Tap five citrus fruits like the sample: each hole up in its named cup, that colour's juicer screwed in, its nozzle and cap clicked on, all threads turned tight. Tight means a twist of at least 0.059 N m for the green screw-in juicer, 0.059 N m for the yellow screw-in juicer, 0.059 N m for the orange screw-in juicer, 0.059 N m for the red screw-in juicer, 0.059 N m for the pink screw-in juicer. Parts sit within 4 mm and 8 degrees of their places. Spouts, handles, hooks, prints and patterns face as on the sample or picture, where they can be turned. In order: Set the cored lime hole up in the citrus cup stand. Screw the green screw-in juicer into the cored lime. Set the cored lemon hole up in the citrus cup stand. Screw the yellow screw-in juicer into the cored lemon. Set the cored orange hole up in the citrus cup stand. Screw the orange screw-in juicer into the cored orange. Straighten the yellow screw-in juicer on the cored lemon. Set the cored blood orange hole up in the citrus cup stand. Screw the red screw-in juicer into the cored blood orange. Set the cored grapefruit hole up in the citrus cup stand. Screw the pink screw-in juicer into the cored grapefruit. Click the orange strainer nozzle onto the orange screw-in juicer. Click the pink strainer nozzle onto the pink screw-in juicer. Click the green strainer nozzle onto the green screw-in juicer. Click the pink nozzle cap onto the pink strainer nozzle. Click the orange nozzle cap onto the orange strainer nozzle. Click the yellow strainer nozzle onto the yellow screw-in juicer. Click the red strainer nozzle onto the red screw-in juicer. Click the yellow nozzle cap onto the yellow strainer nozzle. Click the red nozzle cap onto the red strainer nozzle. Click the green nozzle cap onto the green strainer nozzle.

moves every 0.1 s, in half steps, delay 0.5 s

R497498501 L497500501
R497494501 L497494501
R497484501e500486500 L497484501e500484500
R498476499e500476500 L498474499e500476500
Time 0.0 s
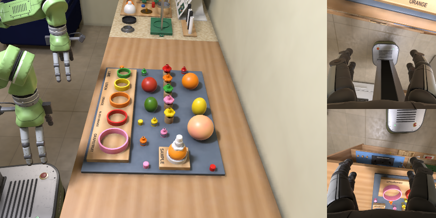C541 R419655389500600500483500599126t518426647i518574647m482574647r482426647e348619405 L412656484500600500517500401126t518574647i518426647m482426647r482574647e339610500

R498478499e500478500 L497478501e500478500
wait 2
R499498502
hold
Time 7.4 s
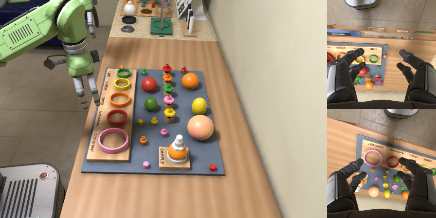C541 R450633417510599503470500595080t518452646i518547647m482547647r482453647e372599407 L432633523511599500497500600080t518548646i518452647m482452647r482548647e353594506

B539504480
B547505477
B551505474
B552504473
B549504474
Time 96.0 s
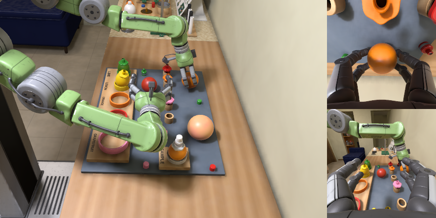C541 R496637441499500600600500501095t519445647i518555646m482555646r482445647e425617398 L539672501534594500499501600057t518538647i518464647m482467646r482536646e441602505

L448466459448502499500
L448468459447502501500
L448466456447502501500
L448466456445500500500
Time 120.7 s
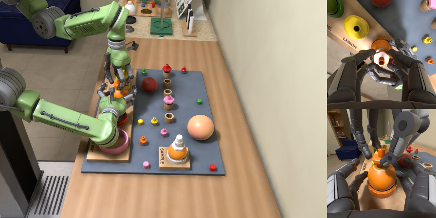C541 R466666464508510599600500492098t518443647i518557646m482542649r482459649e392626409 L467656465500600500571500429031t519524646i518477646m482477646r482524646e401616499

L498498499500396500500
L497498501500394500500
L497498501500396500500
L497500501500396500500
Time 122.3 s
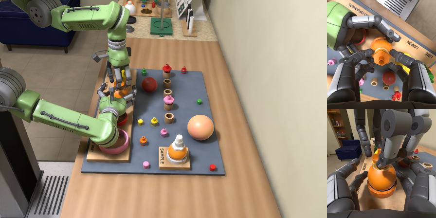C541 R466666464508510599600500492098t518443647i518557646m482541649r482459649e392626409 L466656465500600499444500583036t518526647i518474647m482474647r482526647e399605500

L497500501500462500500
hold
hold
L499498502498500499500
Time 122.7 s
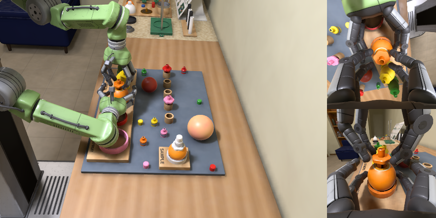C541 R466665464508510599600500492098t518443647i518557646m482541649r482459649e392626409 L466656465500600500403500522036t518526647i518474647m482474647r482526647e398603500

hold
hold
L498498499t500497500i500503500m500503500r500497500
L498496499t500492500i500508500m500509500r500491500
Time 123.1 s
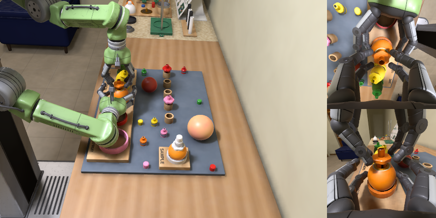C541 R466666464508510599600500492098t518443647i518557646m482541649r482459649e392626409 L466656465500600500400500490036t518526647i518474647m482474647r482526647e398601500

Lt500488500i500512500m500512500r500487500
Lt500490500i500512500m500511500
Lt500499499i500503499m500504498r500496498
Re500498500 L499502502500504500500t500496497i500506496m500510495r500490495e503512499
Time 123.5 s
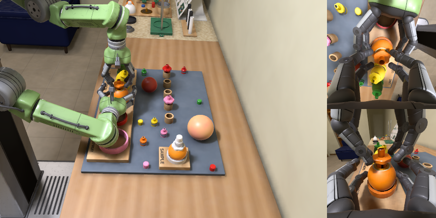C541 R466666464508510599600500492098t518443647i518557646m482541649r482459649e392626409 L466656465500600499400500490036t518526647i518474647m482474647r482525647e398601501

Re500496500 L499504502500524500500t500492495i500512493m500516492r500484492e504528498
L499502502500548500500t500494497i500508497m500510496r500488495
L499504502500578500500t500498499i500501500m500504499r500494498
L497504501501598498500
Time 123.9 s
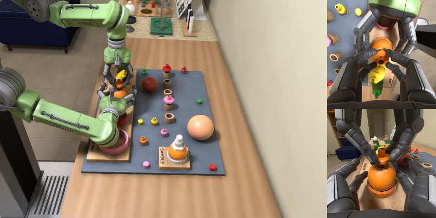C541 R466665464508510599600500492098t518443647i518557646m482541649r482459649e392626409 L466655465500600499400500490018t518517647i518483647m482482648r482518648e398601500

L497506501501606498500i500502499m500504499
L497506501500610500500
L499506502500610500500
L499506502501610498500
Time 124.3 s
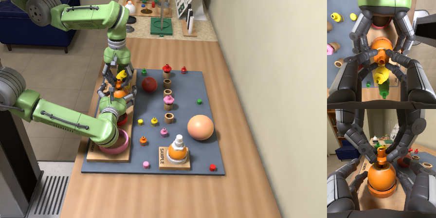C541 R466665464508510599600500492098t518443647i518557646m482541649r482459649e392625409 L466656465500600499401500514015t519516645i518484645m482484645r482517646e398605500

L497506501501610498500
L497506501502610501500
L497506501502610501500
L500506500500610500500i500503499
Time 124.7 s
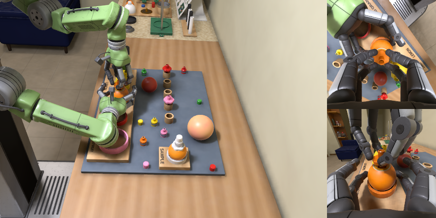C541 R466666464508510599600500492098t518443647i518557646m482541649r482459649e392625409 L466657465500600499438501578016t519516645i518484645m482484646r482517646e399608500

L498506499500610500500
L499506502501610498500
L497506501501610498500
L497506501500610500500
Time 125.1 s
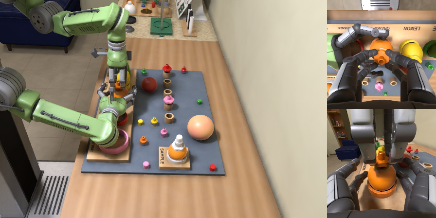C541 R466666464508510599600500492098t518443647i518557646m482541649r482459649e392625409 L466657465500600500511500599016t519516645i518484645m482484646r482516646e399612500

L497506501500610500500
L499506502500610500500e500510500
L499506502501610498500
L497506501501610498500e500506500
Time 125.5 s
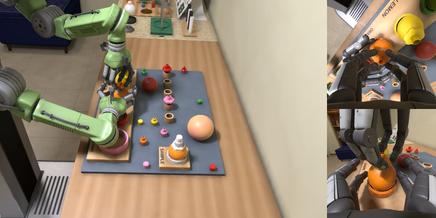C541 R466666464508510599600500492098t518443647i518557646m482542649r482459649e392625409 L467658465500600500578500563016t519516645i518483645m482484646r482516646e400615499

Re494504501 L497506501500610500500
L499504502500606500500
L499504502500594500500
L499502502501574498500
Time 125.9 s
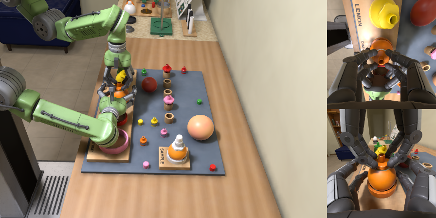C541 R466665464508510599600500492098t518443647i518557646m482542649r482459649e393625409 L467659465500600500599500490016t519516645i518483645m482484646r482516646e401618499

L497502501500542500500
L497504501500516500500i500506498m500503498r500495498
Li500505499m500501499r500498499
hold
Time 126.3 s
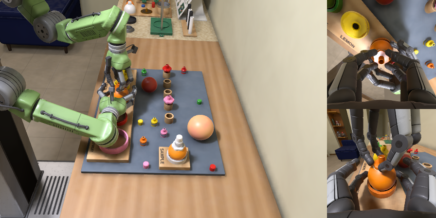C541 R466665464508510599600500492098t518443647i518557646m482542649r482459649e392625409 L467659465500600500565500424016t519515645i518483645m482484645r482516646e401620499

Lm500502499r500497499
L498500499t499504501i500501500m500498500r500501500
L498496499t499510502i500494501m500490502r500510502
L498494499t499515502i500489501m500485502r500515502
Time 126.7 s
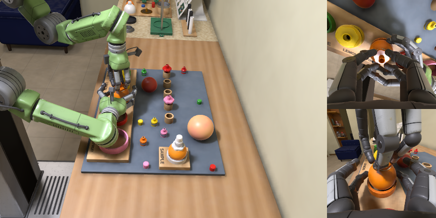C541 R466665464508510599600500492098t518443647i518557646m482542649r482460649e392625409 L466659465500600500543500410016t519515644i518482645m482486645r482514645e402621498

L498492499i500489501m500485502r500514501
L497492501m500491501
L497492501r500504500
L497494501i500499500
hold
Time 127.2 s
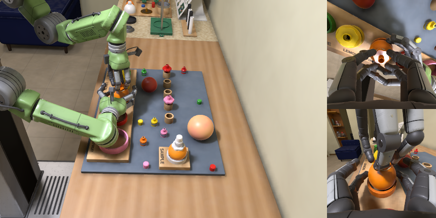C541 R466666464508510599600500492098t518443647i518557646m482542649r482460649e392625409 L467659465500600500543500410025t519521646i518479646m482482645r482518646e402621498

L497498501
hold
Rm500510500r500490500
Rm500513499r500487499
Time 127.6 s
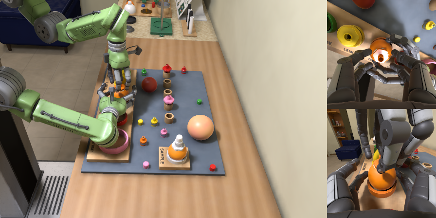C541 R466665464508510599600500492098t518443647i518557646m482542649r482460649e392625409 L467657465500600500543500410043t518530646i518470646m482470647r482529646e402620498

Rm500513499r500487499
Rm500513498r500487498
Rm500507499
Rm500503499r500496499
hold
Rm500499499
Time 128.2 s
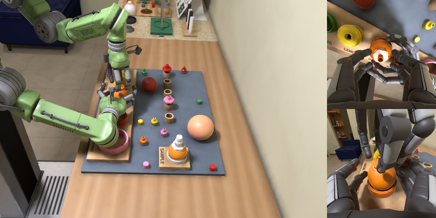C541 R466666464508510599600500492098t518443647i518557646m482548649r482454649e392625409 L466657465500600500543500410043t518530646i518470646m482470647r482530646e402620498

hold
hold
Rm500499500r500501499 L499498502t500502500i500498500m500498500r500502500
R498496496 L499492502
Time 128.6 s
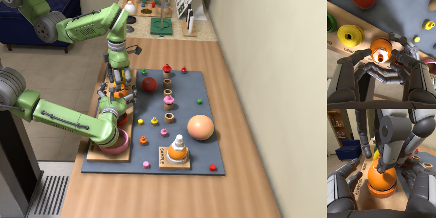C541 R466666464508510599600500492098t518443647i518557646m482559647r482442647e392625409 L466657465500600500543500410043t518530646i518470646m482470647r482530646e402620498

R495492478 L497474501r500502500
R496488455e499500497 L498458503500498500500e503460499
R504478436 L503462517508484505500
R518468428502498501500 L512478532518470512500
R544454440504496501500 L519494544528458516500
R570440460507494500500e540494486 L523500549531452518500e545424486
R584432471507492500500 L523504553531450518500
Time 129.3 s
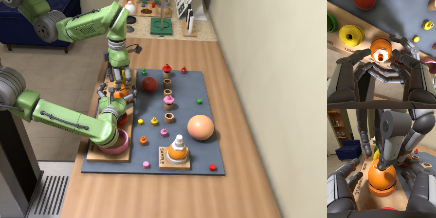C541 R466665463508510599600500492098t518443647i518557646m482557647r482444646e392625409 L467656465500600500543500410046t518531646i518469646m482469647r482531646e402619498

R584430474507490500500 L520504554530452517500
R580432476507492500500 L515504546526460515500
R571436479507494500500 L510502535520468513500
R551450484506496499500 L503500521512482508500
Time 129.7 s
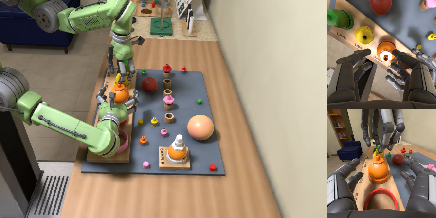C541 R470659449507509599600500493098t518443647i518557646m482557647r482444646e397624406 L469650471492599510559513420047t518532646i518468646m482468647r482532646e407607497

R534464489
R515480495501500498500
Re518478495
R497498501500500500500
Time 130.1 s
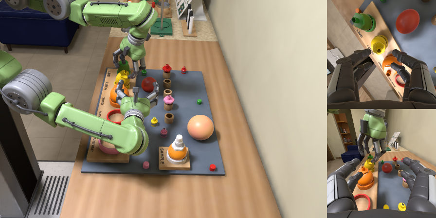C541 R486646444502504600600501498098t518443647i518557646m482557647r482444646e415620401 L473651480475594524577534445047t518532646i518468646m482468647r482532646e418594494

hold
R499500502
hold
hold
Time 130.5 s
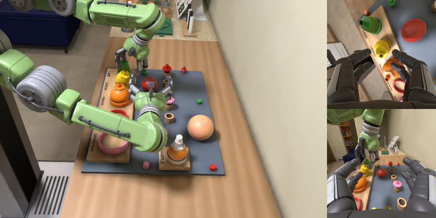C541 R496637440499500600600500501098t518443647i518557646m482557647r482444646e425615398 L474651484468591527580541457047t518532646i518468646m482468647r482532646e421591494

hold
L491514503502502497500t500497500i500502500m500503500r500498500
L485528505504502493500t500495500i500505500m500505500r500495500
L483536508504502493500m500505500e476532504
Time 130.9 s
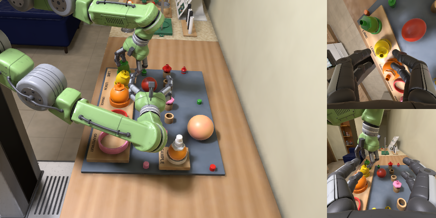C541 R496637440499500600600500501098t518443647i518557646m482557647r482444646e426614398 L474651484468591527580541457047t518532646i518468646m482468647r482532646e421591494

L485530509503500495500t500495500i500505500m500505500r500495500e482520505
L486528510502500497500t500495500i500505500m500505500r500495500e487514506
L492524509t500495500i500505500m500505500r500495500e491512503
L496514507t500495500i500505500m500505500r500495500
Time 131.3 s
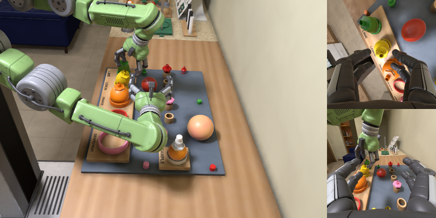C541 R496637441499500600600500501098t518443647i518557646m482557647r482444646e425614398 L473651484469591528581540457046t518531646i518469646m482469647r482531646e420592494

Lt500495500i500505500m500505500r500495500
Lt500495500i500505500m500505500r500496500
Lt500495500i500505500m500505500r500495500
Lt500499500i500501500m500502500r500498500
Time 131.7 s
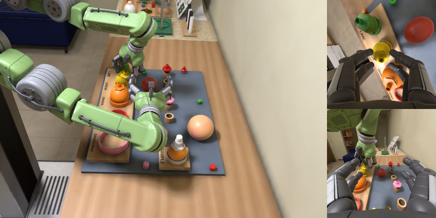C541 R496637441499500600600500501098t518443647i518557646m482557647r482444646e425614398 L471658485473591530582539457034t518525646i518474646m482475647r482526646e416597495

Lt500496498i500507498m500508497r500493498
Lt500492496i500512495m500514494r500488495
Lt500490496i500515494m500516494r500485494
Li500513495
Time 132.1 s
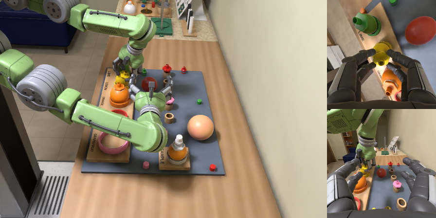C541 R496637441499500600600500501098t518443647i518557646m482557647r482444646e425615398 L470660486473591530582539457023t518519647i518480647m482479647r482521647e415598495

Lm500514495
hold
hold
L496498502497500498500
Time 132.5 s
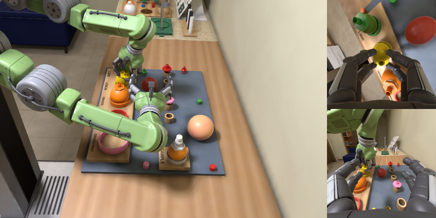C541 R496637441499500600600500501098t518443647i518557646m482557647r482444646e425615398 L470660486473591530582539457021t518518647i518481647m482481647r482519647e415598495

L495496504496500495500
L494496506493500493500
L493494507489500491500
L490494508486500488500
L489494510483500486500
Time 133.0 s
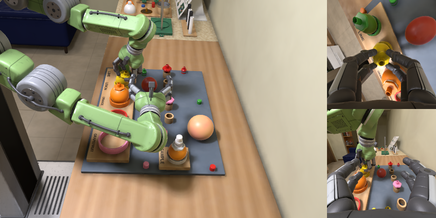C541 R496637441499500600600500501098t518443647i518557646m482557647r482444646e425615398 L470660486473591530582538457019t519517646i518482646m482482646r482518646e415598495

L488496511482500483500
Re507490497 L488494511482500483500e454534523
L488496511482500483500
L488498511483500486500
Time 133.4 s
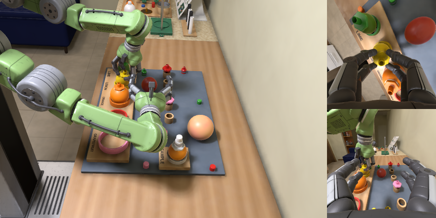C541 R496637440499500600600500501098t518443647i518557646m482557647r482444646e425615398 L469660487478595524584531455019t519517646i518482646m482482646r482518646e411600498

L489498510484500487500
L491500506488500490500
L494500506491500492500
L495498504494500494500
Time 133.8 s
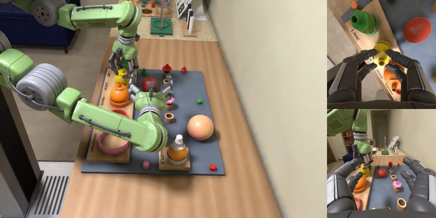C541 R496637441499500600600500501098t518443647i518557646m482557647r482444646e426614398 L468659488488598514586517452019t519517646i518482646m482482646r482518646e402605502

hold
hold
hold
hold
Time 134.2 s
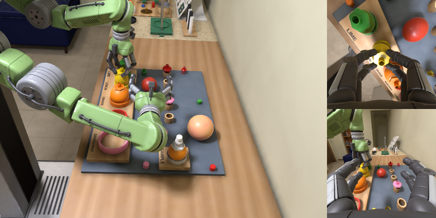C541 R496637441499500600600500501098t518443647i518557646m482557647r482444646e426613398 L466659490498600502587503451019t519517646i518482646m482482646r482518646e394609506

hold
L499500502499500502500
L499500504
L499500504501500503500
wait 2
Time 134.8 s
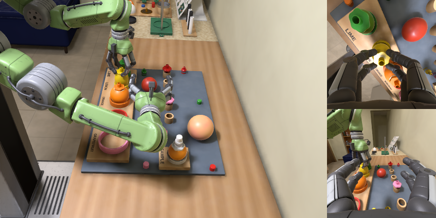C541 R496637441499500600600500501098t518443647i518557646m482557647r482444646e426613398 L466659490500600500587500451019t519517646i518482646m482482646r482518646e392610506

hold
hold
hold
L497500501
